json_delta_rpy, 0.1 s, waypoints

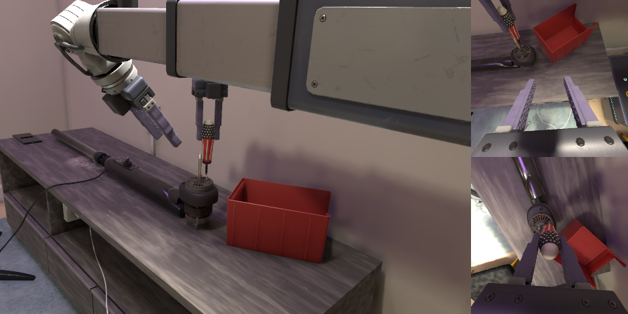R 806 -165 246, 0 0 -100, -44 -90 0, 33. L 699 40 299, -1 -63 -78, -100 1 0, 50. Camera 133 440 493, 65 -69 -32, -71 -70 6

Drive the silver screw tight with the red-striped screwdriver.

{"right": {"position": {"x": -0.1, "y": 0.2, "z": -0.3}, "rotation": {"roll": 0.0, "pitch": 0.0, "yaw": 12.7}, "grip": 0.01}, "left": {"position": {"x": 0.1, "y": -0.4, "z": -0.7}}}
